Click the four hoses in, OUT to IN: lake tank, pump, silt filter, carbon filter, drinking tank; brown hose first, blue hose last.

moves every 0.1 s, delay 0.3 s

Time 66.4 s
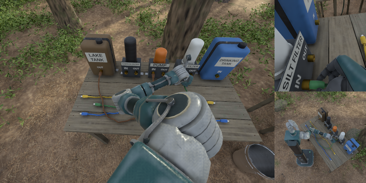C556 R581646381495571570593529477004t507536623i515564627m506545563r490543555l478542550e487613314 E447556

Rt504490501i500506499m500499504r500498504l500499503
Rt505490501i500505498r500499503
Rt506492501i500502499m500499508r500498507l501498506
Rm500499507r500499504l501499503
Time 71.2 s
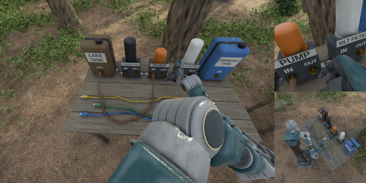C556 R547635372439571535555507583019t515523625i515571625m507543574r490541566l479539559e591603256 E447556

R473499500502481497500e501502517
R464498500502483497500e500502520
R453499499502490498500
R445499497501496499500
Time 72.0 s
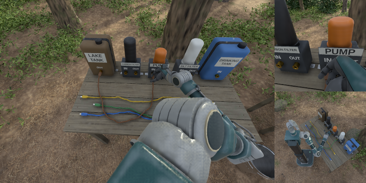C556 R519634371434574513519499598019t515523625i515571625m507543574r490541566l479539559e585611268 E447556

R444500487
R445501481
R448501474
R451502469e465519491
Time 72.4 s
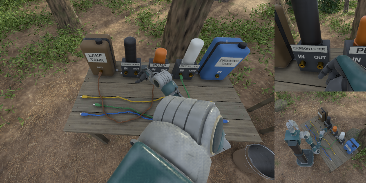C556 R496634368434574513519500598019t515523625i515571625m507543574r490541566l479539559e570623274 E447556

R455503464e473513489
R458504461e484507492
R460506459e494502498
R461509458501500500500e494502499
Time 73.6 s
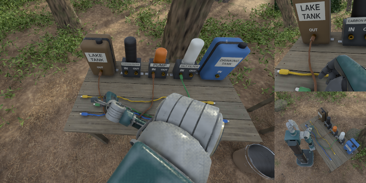C556 R447647333434574513519500598019t515523625i515571625m507543574r490541566l479539559e549633272 E447556

hold
hold
R500499499
hold
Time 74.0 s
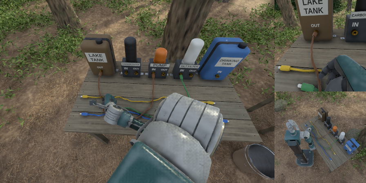C556 R445651333434574513519500598019t515523625i515571625m507543574r490541566l479539559e548634272 E447556

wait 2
R493500502500498500500
R487501504500497499500
R482503505500497499500
R482505504500497500500
R487512503
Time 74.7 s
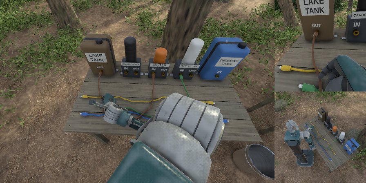C556 R442651334434574512517500599019t515523625i515571625m507543574r490541566l479539559e546634274 E447556

R493517501
R499518499e501500501
R503515499500500500500e505499501
R506511499
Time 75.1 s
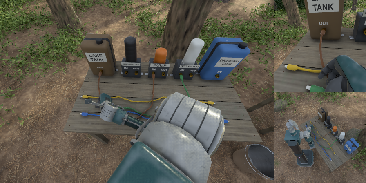C556 R437655336434574510514500599019t515523625i515571625m507543574r490541566l479539559e542635275 E447556

R506506498
R504504498
hold
Rt497499499i499500500
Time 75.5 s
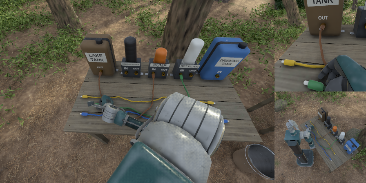C556 R438660336434574510514500599019t517523625i515571625m507543574r490541566l479539559e544635275 E447556

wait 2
R501500498t497499500
R502498498t497500500i499499500
R501498498t499506499i500493499m500500499r500500499l500501499
Rt501512498i502488497m500500497r500500497l501500497
Rt500500501i500501500m500501500r500500501l500500501
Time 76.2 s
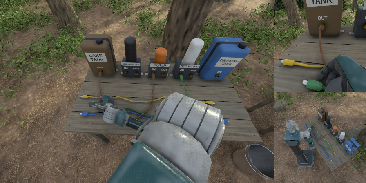C556 R439660336434574510514500599020t516523624i515571625m507543574r490541566l479539559e544635275 E447556

Rt500498501i499501501
Rt500500502i499501502l500500502
Rt500504500
Rt500506500i500495500
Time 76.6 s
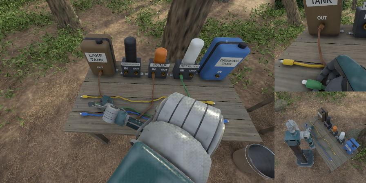C556 R439659335434575510514500599011t515528624i516565624m507544573r490540565l479539558e544635275 E447556

Rt500506500i501494500
Rt500505500i501494500
Rt500501499i500497499
Rt501515495i502484495m500499499r500500498l500500499
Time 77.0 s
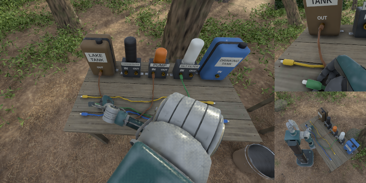C556 R439659335434575510514500599008t515530624i515563626m507544574r490541566l479539560e544635275 E447556

Rt503527490i505473489m500500497r500500497l501500497
Rt504535485i507467484
Rm500500497r500500497l501501497
Rm500500497r500500497l501501497
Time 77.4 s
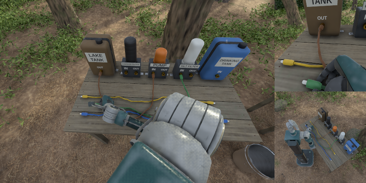C556 R439659335434575510514500599006t515532624i515560626m507544574r490541566l478539559e544635275 E447556

Rm500500497
Rm500500497r500500497l500500498
Rm500500497l500500498
hold
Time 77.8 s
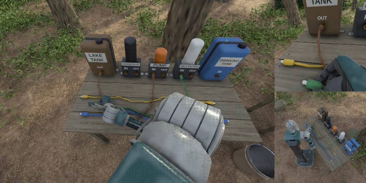C556 R439659335434574510514500599004t515533624i516560626m507544570r490541562l479540555e544635275 E447556

Rm500500497r500501497l500501498
hold
R500501499m500500497
hold
Rm500501498r499501499l500501499
hold
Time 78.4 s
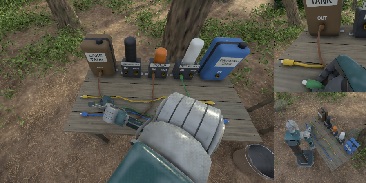C556 R439659335434574510514500599004t515533624i516560626m507544564r490541557l479541552e544635275 E447556

hold
R500493499
R500485499
R500474500
R504467501e500499511
R515462505499502500500e506497511
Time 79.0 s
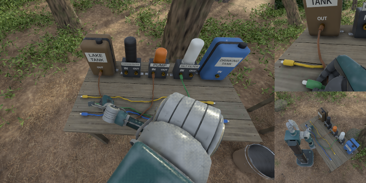C556 R439657335434575510514500599005t515533624i516560626m507545563r490542557l478542551e544635275 E447556

R527463509499506501500e512496507
R536471512498511502500e516496497
R541481513498515503500e516497489
R541490513497517503500
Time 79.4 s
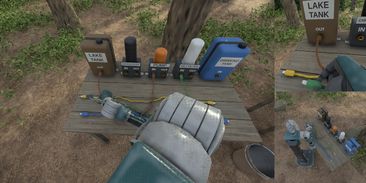C556 R445642338434574511518501598005t515533624i516560626m507545563r490542556l478542551e546634278 E447556

R538495512497518504500
R536497511497519504500e507498485
R536498511497519503500e512496496
R536498511497519503500e511496498
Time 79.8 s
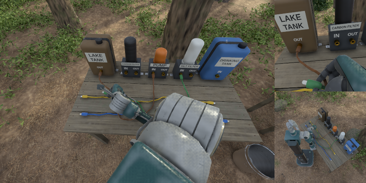C556 R461637344434572523540507592005t515533624i516560626m507545563r490542556l478542551e551633272 E447556

R536498511497519503500e505499492
R535498509497519503500e503499491
R535499508497519503500e509496499
R536499508497519503500e509496499
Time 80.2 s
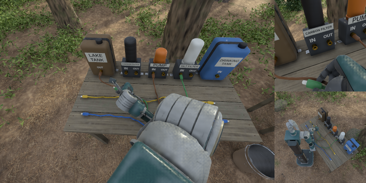C556 R476636350439570537562514577005t515533624i516560626m507545563r490542556l478542551e554632269 E447556

R536500508497518503500e505498496
R536501505497518503500e505499495
R536501504497519503500e509497499
R537500504497519503500e507497498
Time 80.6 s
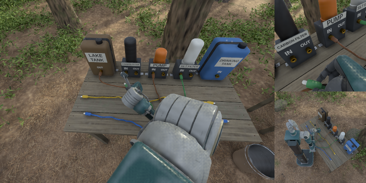C556 R492636354446569549579521558005t515533624i516560626m507545563r490542556l478542551e557631268 E447556

R537501503497519503500e503498495
R536502501497519504500e508497498
R536503500497519504500e510496500
R536503500497518503500e504498497
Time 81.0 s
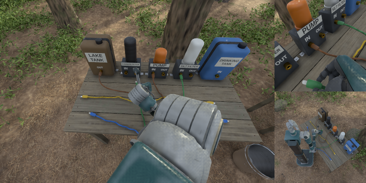C556 R508637356457569558590527534005t515533624i516560626m507545563r490542556l478542551e560629266 E447556

R537503500496518503500e498501493
R541504502496518503500e498501493
R545506505497517503500e501499494
R547509510498513502500e506497496
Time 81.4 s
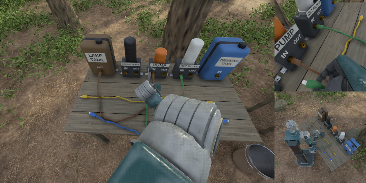C556 R523638357469570564594534508005t515533624i516560626m507545563r490542556l478542551e561628264 E447556

R544511516499508501500e509496500
R532512522e508497508
R518512525
R507510522e493504515
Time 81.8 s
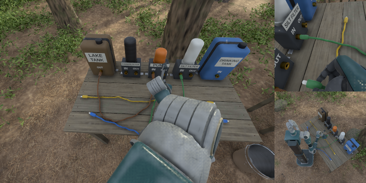C556 R543642362479571567592537489005t515533624i516560626m507545563r490542556l478542551e563627263 E447556

R501508516e491505512
R499504508e494503507
Re498500504
R500499500
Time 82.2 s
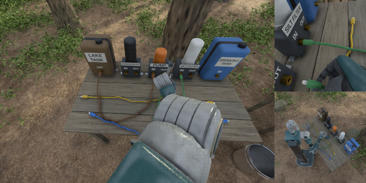C556 R548647371480571567592537489005t515533624i516560626m507545563r490542556l478542551e562628267 E447556

hold
R499499500
R499498505499500500500
R500496510
R500495513499500500500
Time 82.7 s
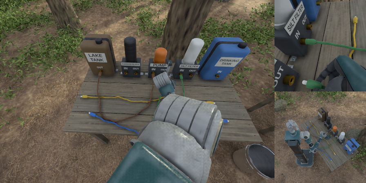C556 R548647372480571567592537489005t515533624i516560626m507545563r490542556l478542551e562628268 E447556

R500496511
R499498510499499501500
R499499508
R500499508500500500500
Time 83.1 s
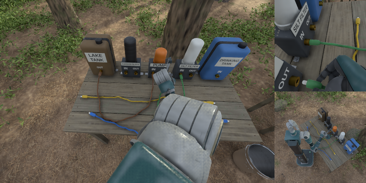C556 R548646376480572566592537488005t515533624i516560626m507545563r490542556l478542551e561628274 E447556

R500499508
hold
hold
hold
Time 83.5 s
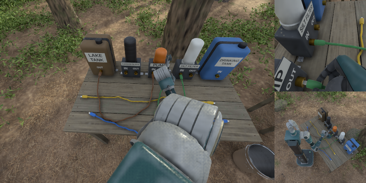C556 R548646380479573565592537488005t514533624i515560626m507545563r490542556l478542551e560628277 E447556

R499501505503499500500t506535484i507466482r500501499e503498500
R498501507505499500500t506536483i507464481
R497500509
R497499510
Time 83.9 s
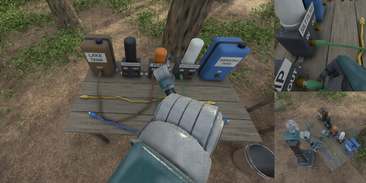C556 R548646381479572566592537489005t513533624i515560626m507545563r490542556l478542551e561628278 E447556

R496498512t508536483
R495498514
R495498515502499499500t509535483
R495498516
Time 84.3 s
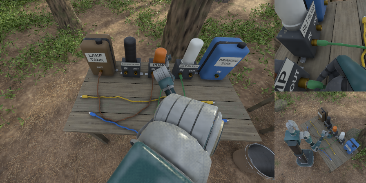C556 R548646383479571567592538489004t511535624i515561626m507545563r490543556l478542551e560628279 E447556

R495499513
hold
hold
hold
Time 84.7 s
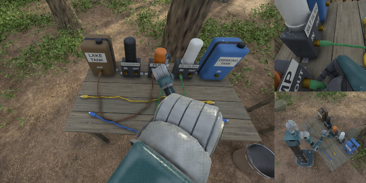C556 R548646386480571568592537489003t508536623i515562626m507545563r490543556l478542551e559628283 E447556

R498500504501499500500t506518494i504479493
R499499500500500500500t500499500i500499500
R499499500t500499500i500501500
Rt500498500i499501500
R499500499t500498500i499501499
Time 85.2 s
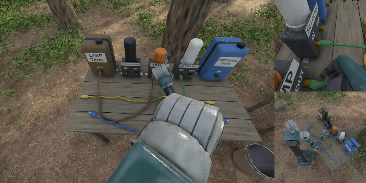C556 R548646385480571567592537489003t508536623i516563627m507545563r490543556l478542551e559628282 E447556

Rt500497500i499501499
Rt503491501i500506499m500498503r500499504l500499503
Rt505492501i500506499m500499503
Rt506494501i500503499m499499508r500498507l501498506
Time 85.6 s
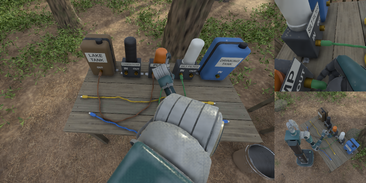C556 R548645384480571567592537489007t507534623i515566626m507545563r490543556l478542551e560628280 E447556

Rt505497501i500499500m499499507
Rm500500507r500501503l500500503
R499498498t502497500i500501500m500499503r500500502l500500502
R499491493i500501500m500500502r500500502l500500502e504498500
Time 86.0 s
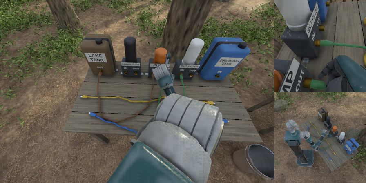C556 R548645384480571567592537489017t512526624i515571625m506544568r490541561l478540555e560628280 E447556

R500484486500501500500m500500502l501499502e506498497
R506479478499504500500e505499493
R511480471498508499500m500501501r500499501e503500490
R515484470497513498500e500501492
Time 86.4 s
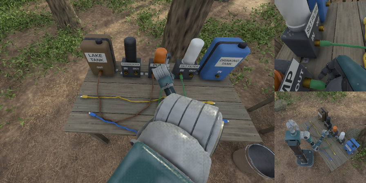C556 R548643382480571567592537489019t515523624i515571625m506543573r490541565l478539559e561628279 E447556

R516489472497517497500e496502497
R516493476497519496500e494503501
R515495479497519496500e487506504
R515496481497519497500e456517503
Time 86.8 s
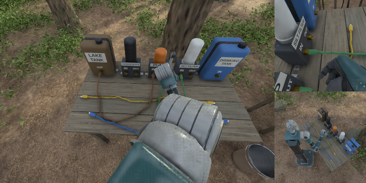C556 R553636371490573567590535475020t515523624i515571626m506544574r490540566l479539559e561628276 E447556

R514497481496519497500e434521503
R513499480495519497500e432516505
R514499481496519496500e445509508
R516500482496520496500e456504511
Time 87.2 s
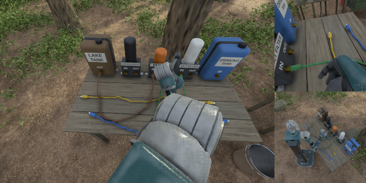C556 R561634363511576564582529450020t515523624i515571626m506544574r490540566l479539559e545634276 E447556

R517499482496520496500e464501513
R517499483496519497500e471499514
R517499483497519497500e476498515
R519500484497519496500e481496517
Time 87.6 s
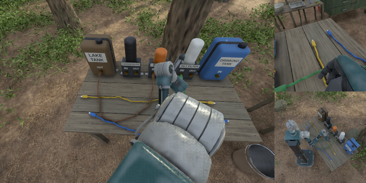C556 R569634354531579553566522428020t515523624i515571626m506544574r490540566l479539559e527636280 E447556

R520500485496519496500e486495519
R521500487496519496500e491494522
R522500489496519496500e495494524
R523500491497519497500e498493526
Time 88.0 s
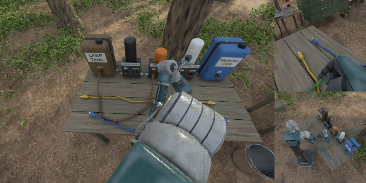C556 R577634347547580538545515412020t515523624i515571626m506544574r490540566l479539559e518635286 E447556

R524501492497519497500e501491528
R525501495496519497500e503488531
R525502499496518496500e504485534
R527503502497518496500e507482538
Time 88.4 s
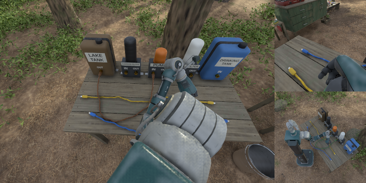C556 R587635342558579519520509402020t515523624i515571626m506544574r490540566l479539559e517632296 E447556

R529506503497519496500e510480540
R534512504497518497500e513475542
R537518503497515498500e516472541
R532523500498509499500e513476531
